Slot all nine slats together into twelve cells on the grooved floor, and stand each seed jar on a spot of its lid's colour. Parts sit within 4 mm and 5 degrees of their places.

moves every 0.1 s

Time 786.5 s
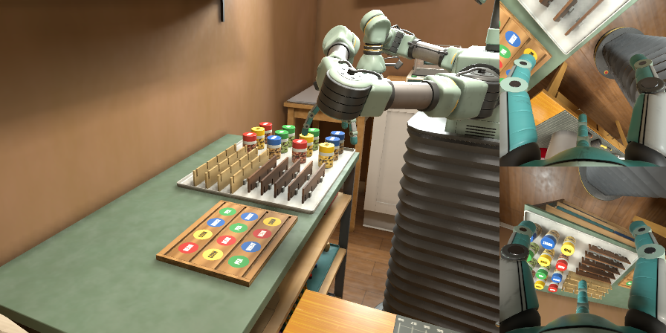C522 R599581600500600500447500415142t500418647i571541647m429541647e633540658 L558589532500600500553500585142t500582647i571459647m429459647e549547465

R502499500t500501500i499500500m501500500 L502499500
R504500507t500509500i492496500m508496500 L505494498
R507502519t500512500i490494500m510494500 L510487496
R513505535500498500500t500511500i491494500m509494500 L517476492
R519507550500496500500t500508499i491495499m509495499 L523468490
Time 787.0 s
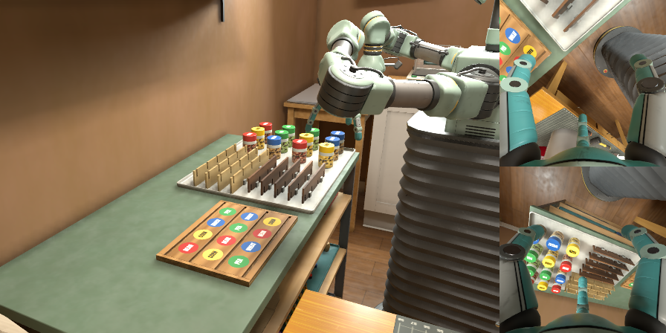C522 R600582605500600500447500415125t500430647i561535647m439535647e638540662 L561585531500600500553500585142t500582647i571459647m429459647e549545465

R524509558500494500500t500506500i491495500m509495500 L527463488
R526510561500492500500t500505500i491495500m509495500 L529462487
R528510560500490500500t500506500i490494500m510494500 L526466488
R531510559500490500500t500507500i490494500m510494500 L520472490
R534510557501490500500t500508500i490494500m510494500 L513482493
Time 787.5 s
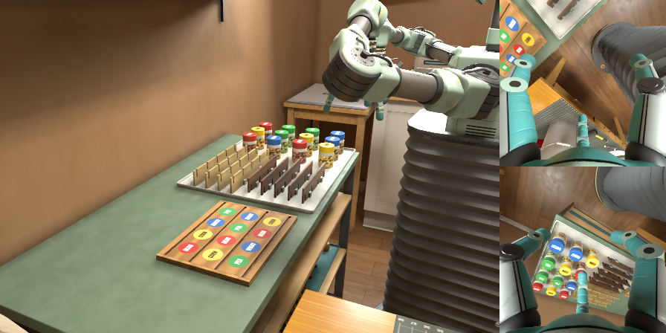C522 R611587632500600499458499409097t500439647i547527647m453527647e664542676 L571570526500600501553500585142t500582647i571459647m429459647e551536463

R537511555501490500500t500508500i490494500m510494500
R540511553501490500500t500508500i490494500m510494500
R543511551500490500500t500508500i490494500m510494500
R546511548500490500500t500508500i489494500m511494500
R548511545501490500500t500511500i489494500m511494500
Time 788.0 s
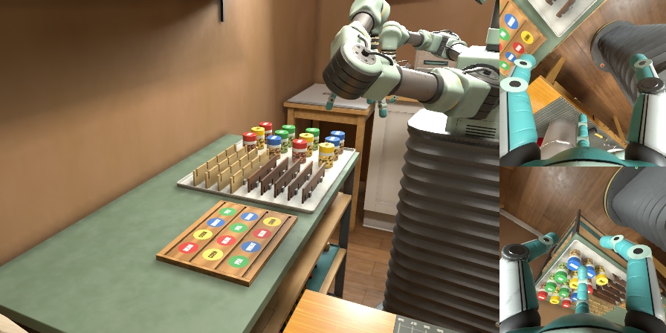C522 R631593658500600499474499403063t500453647i531518647m469518647e694545680 L573568525500600500553500585142t500582647i571459647m429459647e551535463

R550511542501490500500t500512500i489494500m511494500
R553510539501490500500t500512500i489494500m511494500 L501498499
R555510536500490500500t500512500i494496500m506496500
R557510533501490500500t500513500i495497500m505497500
R558511531501491500500t500513500i496498500m504498500
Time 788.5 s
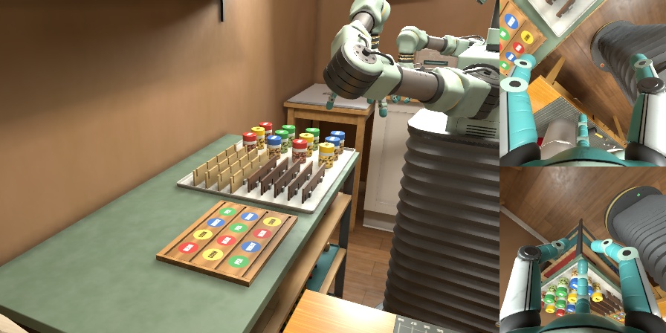C522 R655598675499600500489500401033t500472647i520511647m480511647e722550676 L573568525500600500553500585142t500582647i571459647m429459647e551535463

R560510528501490500500t500504499i494496498m506496498
R561510525500491499500t500513494i480489490m520488490
R562509521500492499500t500504499i495497498m505497498
R555508517500495499500t500513495i488493493m512493493
R544506513t500497503i510506505m490506505
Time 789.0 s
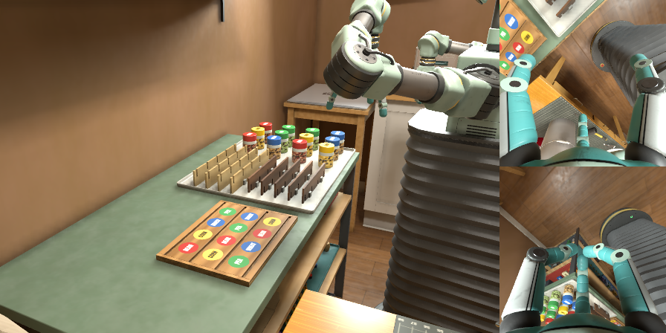C522 R681603685500600499501499400004t500486643i507504642m493504642e745556664 L573568525500600500553500585142t500582647i571459647m429459647e551535463

R528503508
hold
L500500499
R500499498
hold
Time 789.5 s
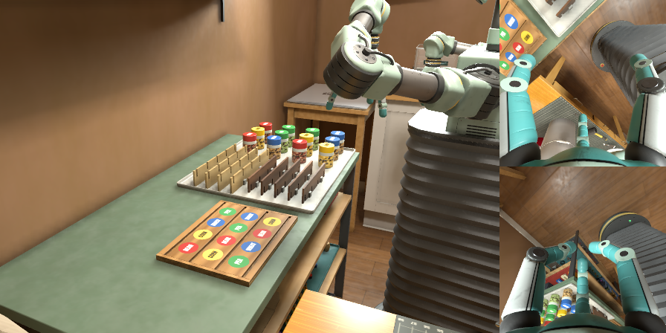C522 R686604687500600500501500400023t500480646i517510647m483509647e750556660 L573568525500600500553500585142t500582647i571459647m429459647e551535464

hold
hold
hold
R501497498 L501498497
hold
hold
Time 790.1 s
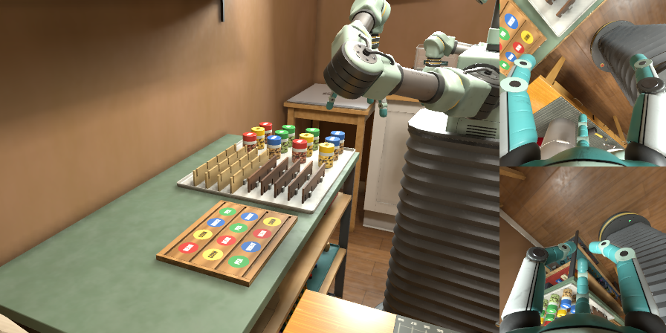C522 R686603687500600500501500400023t500480646i517510647m483510647e750556660 L573568525500600500553500585142t500582647i571459647m429459647e552535463

hold
hold
L501499499 B501500502
B502501508
B505503517
B507505527
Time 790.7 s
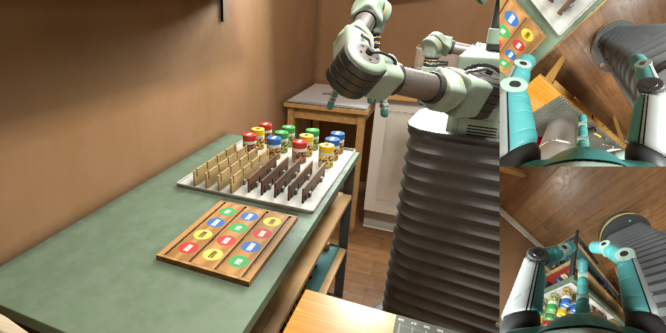C522 R682603687500600500503500400023t500480646i517510647m483510647e746556662 L573568523500600500551500586142t500582647i571459647m429459647e552535461

B510507536
B512508545
B514509553
B516511560
B518512567
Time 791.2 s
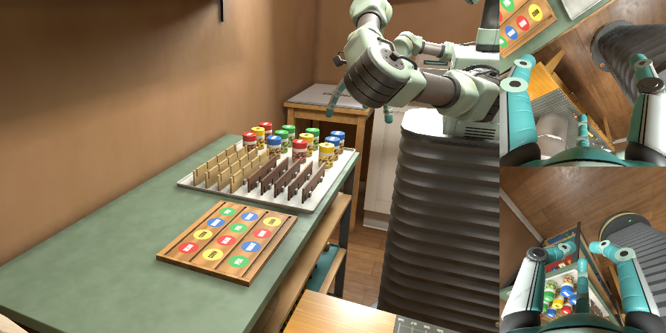C522 R654603687500600500517500401023t500480646i517510647m483510647e717556672 L569568508500600500539500592142t500582647i571459647m429459647e559535442

B520513573
B521514578
B522516582
B522516585
B523517587
